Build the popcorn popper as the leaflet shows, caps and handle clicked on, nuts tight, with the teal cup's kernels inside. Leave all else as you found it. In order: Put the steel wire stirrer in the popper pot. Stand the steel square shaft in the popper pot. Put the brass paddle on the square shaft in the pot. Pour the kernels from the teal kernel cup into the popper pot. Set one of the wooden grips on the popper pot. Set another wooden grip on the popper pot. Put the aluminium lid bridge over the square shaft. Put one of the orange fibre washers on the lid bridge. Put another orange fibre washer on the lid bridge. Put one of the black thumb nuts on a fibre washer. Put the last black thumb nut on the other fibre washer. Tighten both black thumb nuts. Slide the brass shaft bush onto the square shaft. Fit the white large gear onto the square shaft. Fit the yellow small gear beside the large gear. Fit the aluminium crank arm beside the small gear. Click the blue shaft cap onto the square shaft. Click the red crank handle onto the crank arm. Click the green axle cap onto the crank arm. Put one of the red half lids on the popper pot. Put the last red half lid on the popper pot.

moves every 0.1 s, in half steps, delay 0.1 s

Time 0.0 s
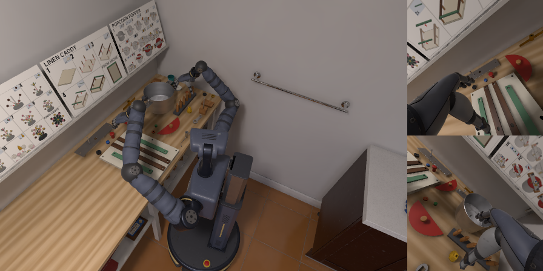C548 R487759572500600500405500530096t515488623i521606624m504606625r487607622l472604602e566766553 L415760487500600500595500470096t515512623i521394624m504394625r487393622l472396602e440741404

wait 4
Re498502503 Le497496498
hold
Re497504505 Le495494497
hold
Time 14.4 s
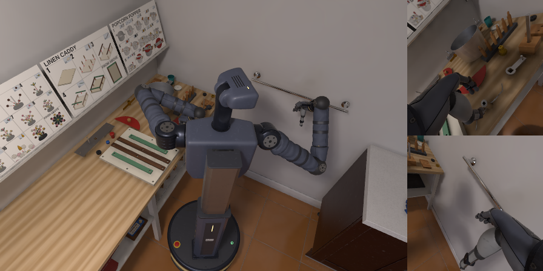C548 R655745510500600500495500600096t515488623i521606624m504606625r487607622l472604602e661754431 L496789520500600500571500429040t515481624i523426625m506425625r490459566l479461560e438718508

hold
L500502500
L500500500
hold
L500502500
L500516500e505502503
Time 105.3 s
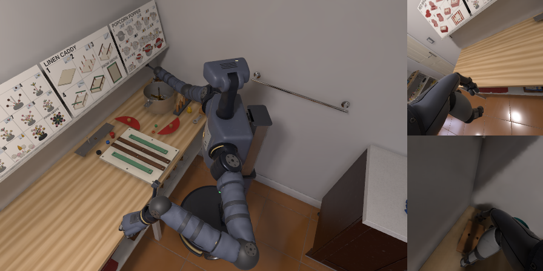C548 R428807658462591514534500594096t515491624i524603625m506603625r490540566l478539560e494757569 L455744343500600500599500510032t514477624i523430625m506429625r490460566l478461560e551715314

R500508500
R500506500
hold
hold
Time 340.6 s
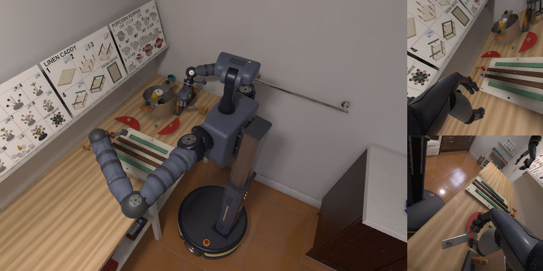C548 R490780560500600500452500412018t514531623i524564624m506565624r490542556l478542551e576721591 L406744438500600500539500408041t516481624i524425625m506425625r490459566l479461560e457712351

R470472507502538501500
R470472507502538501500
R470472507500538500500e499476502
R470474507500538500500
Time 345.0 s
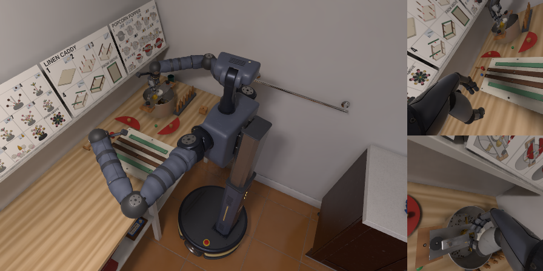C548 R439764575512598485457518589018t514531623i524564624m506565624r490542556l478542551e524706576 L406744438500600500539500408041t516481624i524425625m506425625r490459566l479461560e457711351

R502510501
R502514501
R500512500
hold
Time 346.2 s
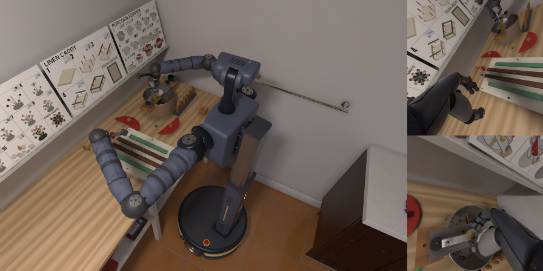C548 R439766575512598486457518589041t515519624i524575625m506576625r490541562l478540556e524707576 L406744438500600500539500408041t516481624i524425625m506425625r490459566l479461560e457711351

Rr500500502l500500502
Rt500501500r500500502
Rr500500502
Rl501500501
Rr500499501
Rl501499501
R502498501 L499498502500498500500
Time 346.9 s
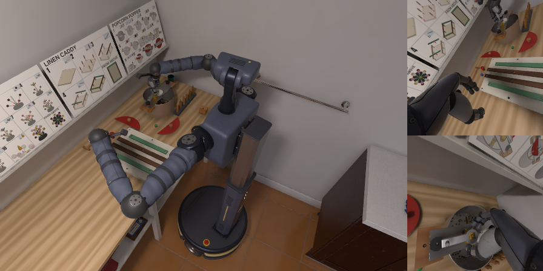C548 R439766575512598485457518589045t515517624i524577625m506577625r490540566l479540559e524707576 L406744438500600500539500408041t516481624i524425625m506425625r490459566l479461560e457711351

R504484500e506484501 L498496508500494500500
R512468500501502503500 L492492516500490500500
R534460502 L488492528500482500500
R557460502503500502500 L483492534500476500500t499498500i500502500m500502500
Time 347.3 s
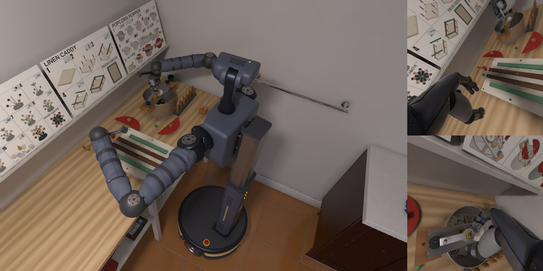C548 R441762575511598486458517589045t515517624i524577625m506577625r490540566l479539559e525705576 L404743440500600500544500410041t516481624i524425625m506425625r490459566l479461560e455712352

R582456504505500503500 L482492545500470500500t500493499i500504499l500500499
R597456503505500503500 L476494551499466502500t500498500i500502500l501500500
R606456504505500503500e598472535 L474496554499464502500t500493499i500504500m500503500l500500499
R606454504505498503500 L474498554499464502500t500502500i500499500m500500501l500500501
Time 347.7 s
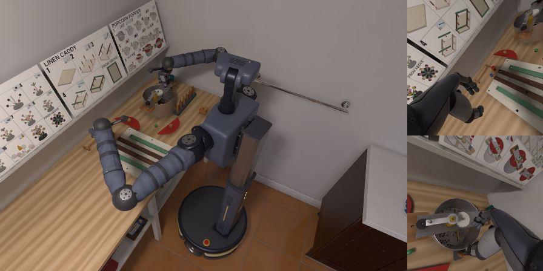C548 R461752576507599490457512590045t515517624i524577625m506577625r490540566l479539559e545698585 L399742452500600500566500425033t515476624i524429625m506428625r490459566l479461559e444715362

R606454504505498503500 L477504549500466500500i500499500e455508550
R604456503503500502500 L477514545500468500500t500504501m500499500e463504545
R604456503503500502500 L476532546499466502500
R601460504503500502500 L476550551499464502500
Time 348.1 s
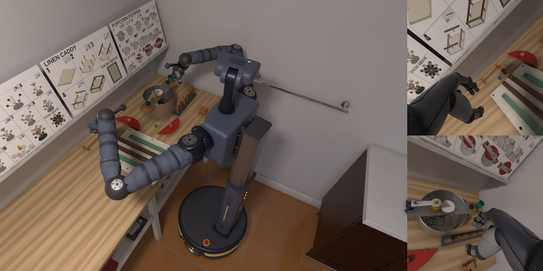C548 R484742577504600494456507590045t515517624i524577625m506577625r490540566l479539559e567696589 L394745462500600500583500444036t515479624i524428625m506428625r490459566l479461560e435717373

R601476504505500503500 L475562553500464500500l500500499
R603496505505500503500 L472566553500464500500
R597508503505500503500 L474564554501464503500
R585512503503500502500 L475562555501462503500
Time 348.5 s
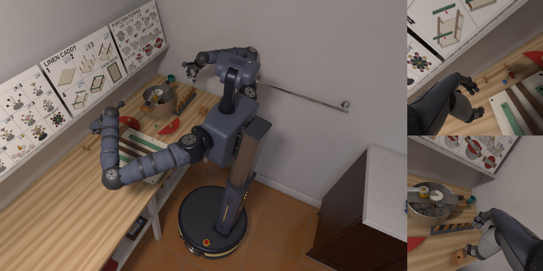C548 R502740577501600498456502590045t515517624i524577625m506577625r490540566l479539559e584699589 L388757472501600500594499465036t515479625i524428625m506428625r490459566l478461559e430722383

R567514502502500501500 L474564554500462500500
R550516503502500501500 L471564555500462500500
R532518501 L471566555499462502500
R519516500 L472564553499464502500
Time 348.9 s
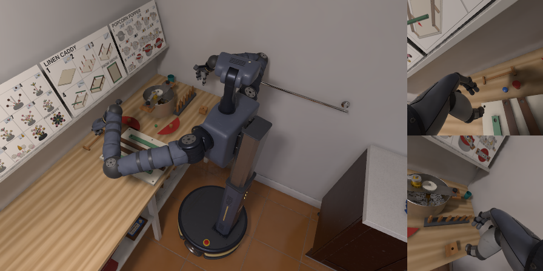C548 R516743578499600500456500590045t515517624i524577625m506577625r490540566l479539559e603706585 L382772485500600500600500496036t515479625i524428625m506428625r490459566l478461559e424730405

L475562553500464500500e496524587
R502502501 L476560551500464500500e501522585
L477556545501468503500e505522583
L481554538499474502500
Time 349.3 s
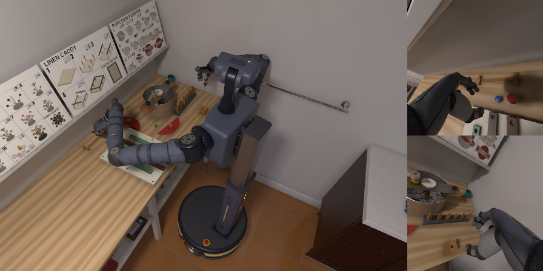C548 R517744578499600500456500590045t515517624i524577625m506577625r490540566l479539559e604707585 L377785496500600500598500522036t515479625i524428625m506428625r490459566l478461559e424736423

L486548527500482500500
L492544516502488501500
L496534507
L498522503
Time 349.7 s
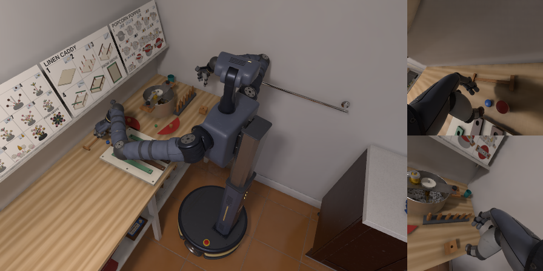C548 R517744578500600500456500590045t515517624i524577625m506577625r490540566l479539559e604707585 L375794500500600500595500531036t515479625i524428625m506428625r490459566l478461559e426739431

L500510500
L500504500500500500500
L500500500
hold
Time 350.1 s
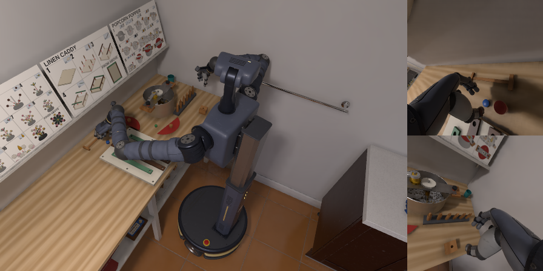C548 R517744578500600500456500590045t515517624i524577625m506577625r490540566l479539559e604707585 L374796500500600500595500531036t515479625i524428625m506428625r490459566l478461559e427740432

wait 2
L501510498
L503522499
L503534499
L502538501
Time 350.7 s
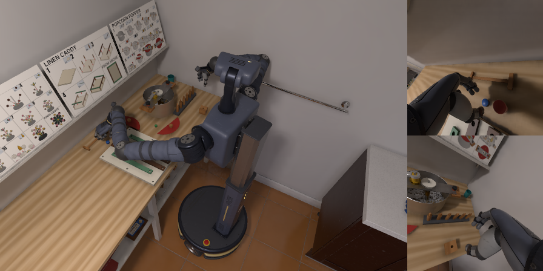C548 R517744578500600500456500590045t515517624i524577625m506577625r490540566l479539559e604707585 L375799500500600500595500531036t515479625i524428625m506428625r490459566l478461559e427742433

L500538500
L501532498t500497500i500503500m500503500
L501522498t500494499i500502500m500502500
L500514500t500497500i500502500m500502500
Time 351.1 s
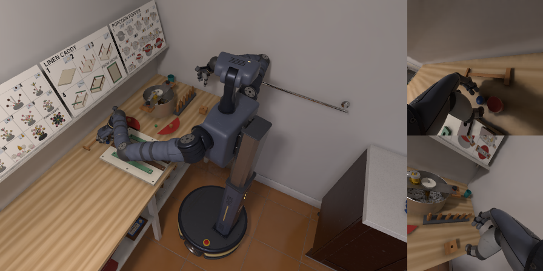C548 R517744578500600500456500590045t515517624i524577625m506577625r490540566l479539559e604707585 L375807500500600500595500531033t515477625i524429625m506429625r490459566l478461559e429745434

L500506500t500495499i500502500m500502500
L500502500t500501500i500499500m501500500
Lt500498500i500503500m500503500
Lt500497500i500505500m500505500
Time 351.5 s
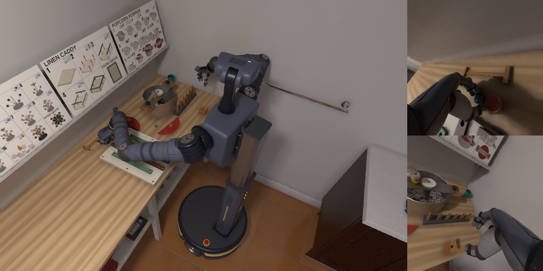C548 R517744578500600500456500590045t515517624i524577625m506577625r490540566l479539559e604707585 L375808500500600500595500531028t515474624i524431625m507431625r490459566l478461559e429746434

hold
Lt500497500i500505500m500505500
Lt500497500i500505500m500505500
Li500505500m500505500
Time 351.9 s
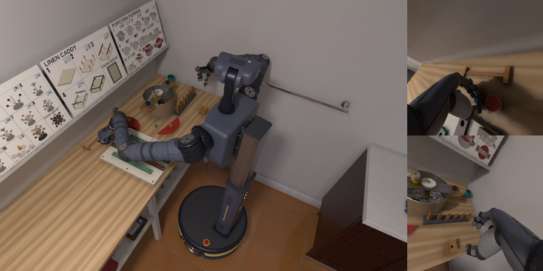C548 R517744578500600500456500590045t515517624i524577625m506577625r490540566l479539559e604707585 L375808500500600500595500531018t515470624i524437626m506438625r490459566l478461559e429746434

Lt500502500i500500499m500505500
Lt500496499i500502499m500501499
Lt501488497i499504499m500503498r500500498l501500498
Lt501486497i499506499r500500497
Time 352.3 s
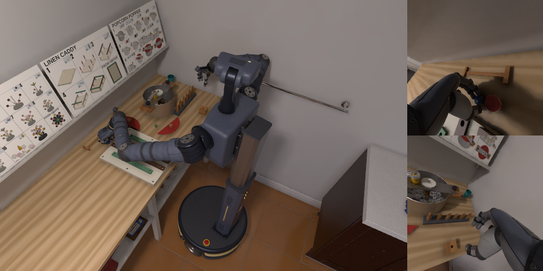C548 R517744578500600500456500590045t515517624i524577625m506577625r490540566l479539559e604707585 L375808500500600500595500531017t515471624i524439625m506439625r490459566l478461559e429746434

Lt501489497m500504498r500500497l501500497
Lt500489497i499507498m500506498r500500497
Lr500500497l501500498
Lt501489497r500500497l500500498
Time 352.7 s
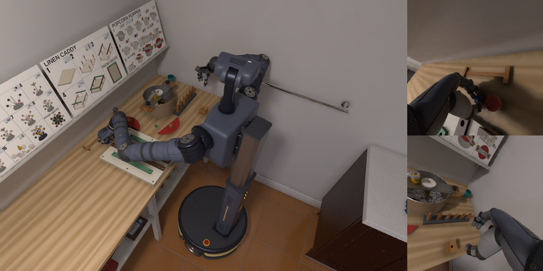C548 R517744578500600500456500590045t515517624i524577625m506577625r490540566l479539559e604707585 L375808500500600500595500531015t515469624i524439625m507439625r490460561l479461556e429746434

hold
L500498500t501488496i499508497r500499497l500500498
L502484501t501487496m499506497l500499498
L503468502l500499498e490480496
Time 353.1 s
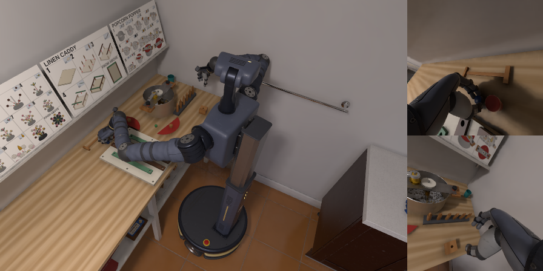C548 R517744578500600500456500590045t515517624i524577625m506577625r490540566l479539559e604707585 L375808500500600500595500531014t515469624i524440625m507440625r491459558l479461553e429746434

L506448509500504500500t501486496i498507498r499499498
L512432515500508500500m500505498l500499499
L526422530500516500500t502485496r499499499
L539422547500524500500r500499499l500499499
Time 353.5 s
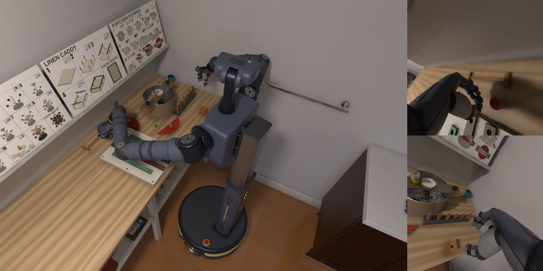C548 R517744578500600500456500590045t515517624i524577625m506577625r490540566l479539559e604707585 L377796503500600500596500527014t515469624i524440625m506440625r490458556l478459552e427741433

L549432561500532500500
L556444570500536500500t501485495i499508497m500506498e498476522
L559452572500538500500t501488496i499507498m500506498r500499500e499476528
L559456572502538501500t500495498m500504499e501478529
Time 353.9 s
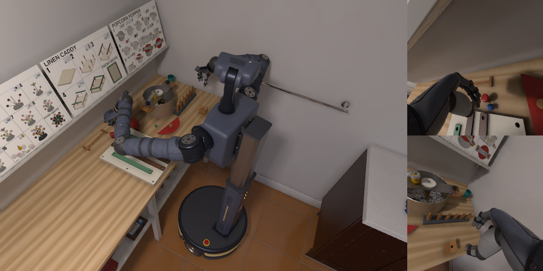C548 R517744578500600500456500590045t515517624i524577625m506577625r490540566l479539559e604707585 L389781518499600500600501500000t516456621i523446623m506446623r490457556l478458551e426734437

L559456572502538501500t499508504i501497502m500498503r500503510l501503509
L559456572500538500500t499506504i501499502m500500503
L558456573501538498500t499503503i501501502m500502502
L553460566503534499500t499497500i500504500m500504500
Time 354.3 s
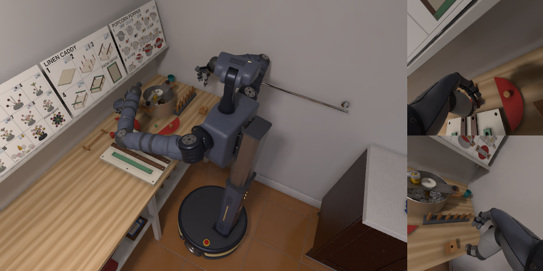C548 R517744578500600500456500590045t515517624i524577625m506577625r490540566l479539559e604707585 L402771534499600501596501472001t515462624i524445626m506447625r490460565l479461559e427731445

L531476538502520501500t500495500i500505500
L510494511t500493498i499504498m500503498l500499499
Lt501487496i498507497m499506497r500499498l501500498
Lt501486495i498507497m499507497r500500497l501500497
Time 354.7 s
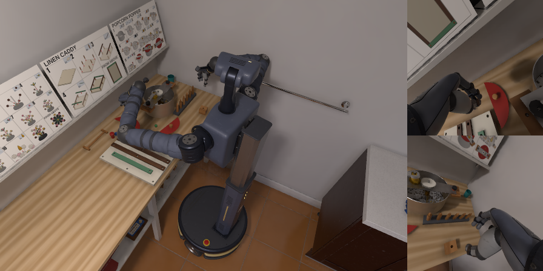C548 R517744578500600500456500590045t515517624i524577625m506577625r490540566l479539559e604707585 L406768539499600502593502463000t515457624i523449625m506449625r490460565l479461559e428730448

L500500500t501496499i500502500m500503500r500500497l501500497
Lt501498499i500501500m500502499r500500498
Lt500503501i501494502
Lt499519503i500476504m499511484
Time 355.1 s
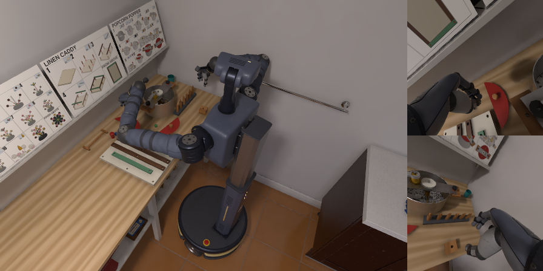C548 R517744578500600500456500590045t515517624i524577625m506577625r490540566l479539559e604707585 L406768539499600502593501464000t515458624i524447626m506450625r490460562l479461556e428730448

Lt499536503i496458502m498513465r500500502l500500501
Lt500542499i493458497m501504457l500500502
Lt501535496m501495468r500500502
Lt500521496i494485496r500500502l500500502
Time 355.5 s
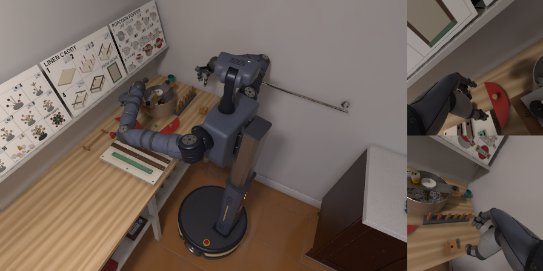C548 R517744578500600500456500590045t515517624i524577625m506577625r490540566l479539559e604707585 L406768539499600502593501464057t515502626i518401626m506459578r490460564l479461558e428730448

Lr500500502l500500502
hold
L498498499t500495501i500503501
L494494494497504501500t500487501i500512501
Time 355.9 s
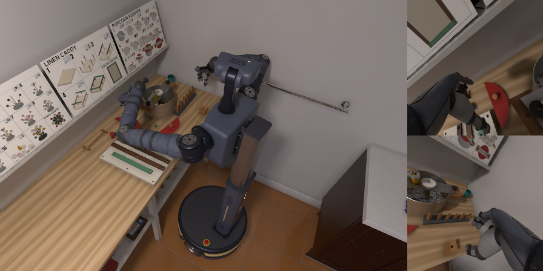C548 R517744578500600500456500590045t515517624i524577625m506577625r490540566l479539559e604707585 L406768539499600502593501464068t515510624i515397625m506457574r490460566l479461560e428730448

L488490488496510502500t500485501i500512501
L479490480493516503500t500488500i500510500
L471492475491522504500t500489500i500510500
L463506468490526505500t500488500i500511500
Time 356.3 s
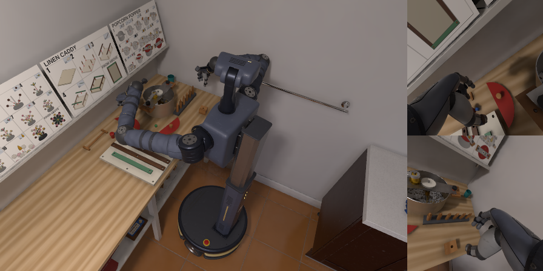C548 R517744578499600500456500590045t515517624i524577625m506577625r490540566l479539559e604707585 L402766535497600497588501453043t515493625i515413626m506457574r490460566l479461560e426728444

L461524464489530507500t500488500i500510500
L461534464489530507500t500490500i500510500
L463532465489528507500t500491500i500512500
L464548466490528508500t500491500i500507500
